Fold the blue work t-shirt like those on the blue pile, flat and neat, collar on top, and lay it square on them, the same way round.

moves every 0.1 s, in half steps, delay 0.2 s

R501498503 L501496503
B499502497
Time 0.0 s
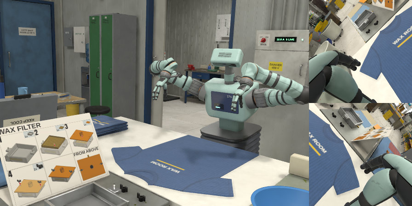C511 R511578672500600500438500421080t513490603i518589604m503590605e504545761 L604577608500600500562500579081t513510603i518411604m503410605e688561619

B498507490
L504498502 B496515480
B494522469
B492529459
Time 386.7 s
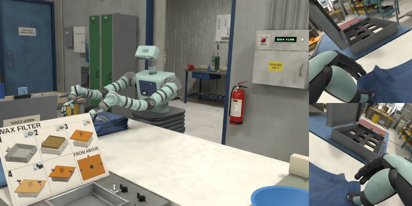C511 R361625736521592467435488425026t513520605i518559605m503559605e402601833 L403626699464592517565512575029t513481604i518440605m503440605e493604751

R502494501493500506500t500493500i500507500m500507500 L500494500496500505500t500506500i500494500m500494500
R501494503t500493500 L501494503497500503500
L503496503
R503496503
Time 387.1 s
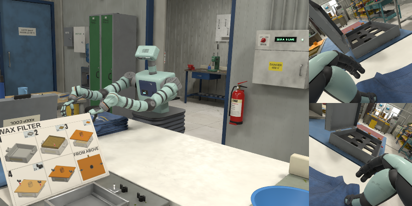C511 R361625736518591463435483426041t512513605i518566605m503566606e402604834 L403625698461591513565517575043t512488604i518433605m503433606e494605751

hold
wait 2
R503486503 L503486503499500502500
R503476503501500503500 L503476503497500501500
R504466506500500504500 L505466504496500500500
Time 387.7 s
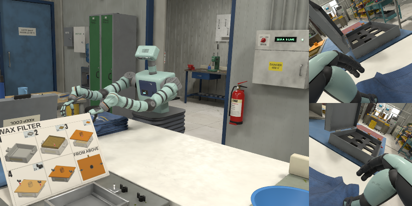C511 R360625736518591463435482426045t512510605i518568605m503568606e402604834 L403625698461591513565517574046t512490604i518431605m503431606e494606751

R505458509500502504500 L506458505496500500500
R506450511500502504500 L510448507494500499500
R507444514502500505500t500498500i500502500m500502500 L514444509495500497500t500502500i500498500m500498500
R511440520506500507500 L519442511496498494500
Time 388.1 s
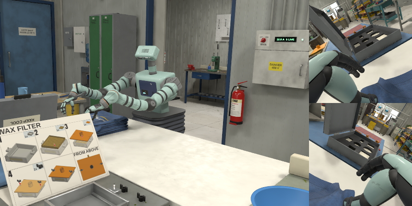C511 R360619736515592463435481426045t512510605i518568605m503568606e401603834 L403619699461592510564519574046t512490604i518431605m503431606e495605751

R513438528509502504500 L526440514497498492500t500502500
R516440538510502502500t500497500i500503500m500503500 L536438519498500490500t500503500i500497500m500498500
R519442544512500503500 L542440524499500488500i500498500
R523444550512500503500t500496500i500504500m500504500 L548444529499498488500t500504500i500497500m500497500
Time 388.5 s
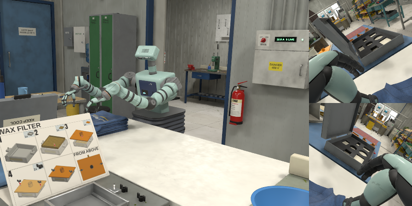C511 R362607740511594466435481426049t512509605i518570605m503570605e399600834 L407607700465593507565519574049t512491604i518430605m503429605e495603749

R523446555512502503500 L552448531499498488500t500502500
R525452556512502503500t500496500i500503500m500504500 L554452531499498488500t500504500i500496500m500496500
R527456556510502502500i500503500 L555458534499500488500t500502500i500498500m500498500
R527464556511500501500t500496500i500504500m500504500 L553464533500500487500t500504500i500496500m500496500
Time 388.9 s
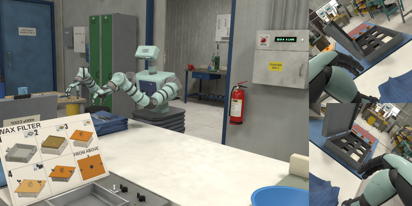C511 R366595751508596474435485426056t512505605i518574605m503574605e397600836 L417595706472596505565515574055t512495604i518427605m503427605e497602748

R528468555513500500500 L551468532501500487500i500498500m500498500
R528472555513500500500t500496500i500503500m500503500e494494504 L551470532503500488500t500505500i500496500m500496500
R528472555512500499500t500496500i500503500m500503500e490494507 L552474535505500489500t500503500i500498500m500498500e502494496
R527474556511500496500i500503500m500503500e480486519 L553474538505500489500t500504500i500496500m500496500e520486481
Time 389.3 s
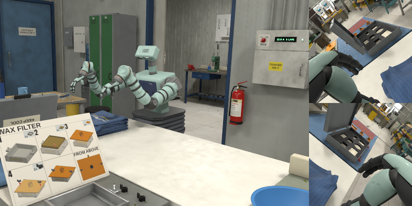C511 R372587763506598482434490425064t512501605i518578606m503578606e397600837 L429587712480598504566510575063t512498604i518423605m503423606e497602748

R531474558511500496500t501497500i500503500m500504500e459472541 L553474538503500488500e547472460
R533476562512498497500i500503500e443454562 L557476539503500488500t500504500i500496500m500496500e577454443
R532480563513498495500t500497500i500503500m501504500e439440575 L559480540506500487500e593438442
R532482561511500494500t500497500i500503500e449434578 L557482539508500488500t501503500i500497500m500496500e592432452
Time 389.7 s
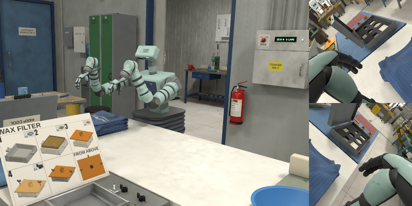C511 R377582775507599489434496425073t512497605i518582605m503582606e391597843 L440582720488599505566504575071t512503604i518419605m503419606e503600743

R531486558511500494500t500497500i500503500m500503500e460436572 L553486538507500490500e583436468
R527490552509500495500t500497499m500503499e474446561 L547490532506500492500t500503499i500497499m500496499e569446479
R522494543509500495500t500497499i500502499m500503499e482458549 L540494527507500494500e553456489
R516496532t500497499i500503499m500503500e489472533 L529496522506500496500t500503499i500497499m500496500e537468495
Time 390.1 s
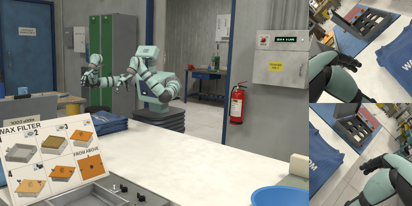C511 R384579788509600497434504425080t513493604i518587605m504586606e380584860 L452579728496600508566497575080t513507604i518414605m503415606e523585733

R512498521503500497500 L519498515504500495500e523480497
R508496512 L511498509e509490500
R502496505 Lt500501500
hold
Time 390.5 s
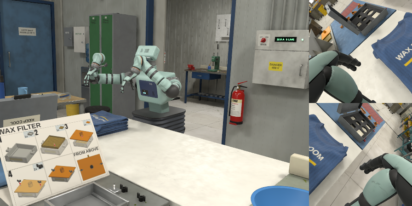C511 R388578795510599501434508425080t513490603i518587605m504589605e377577868 L459579733500599510566492575081t513510603i518411604m503410605e532577731

hold
hold
hold
R502496501 L500496500
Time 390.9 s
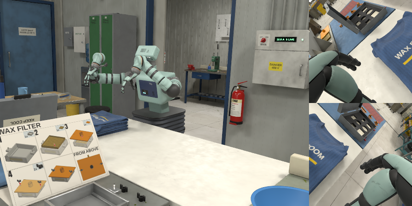C511 R388578796511599502434508425080t513489603i518588605m504590605e377576869 L459579733500599511566491575081t513511603i518411604m503410605e533577731

hold
R500496500
hold
L501496503
hold
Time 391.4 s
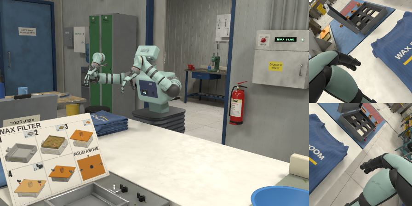C511 R388578795511599502434508425080t513489603i518588605m504590605e377576868 L459579733500599511565491575081t513511603i518411604m503410605e533577731

hold
hold
hold
hold
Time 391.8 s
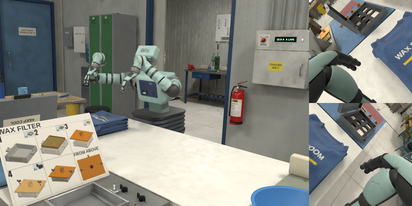C511 R388578795511599502434508425080t513489603i518588605m504590605e377576868 L459578733500599511565491575081t513511603i518411604m503410605e533577731

hold
hold
hold
hold
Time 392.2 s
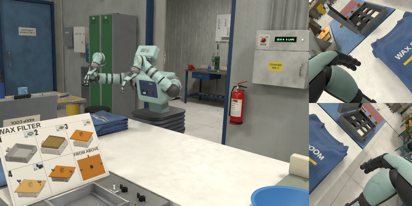C511 R388578795511599502434508425080t513489603i518588605m504590605e377576868 L459578733500599511566491575081t513511603i518411604m503410605e533577731

done
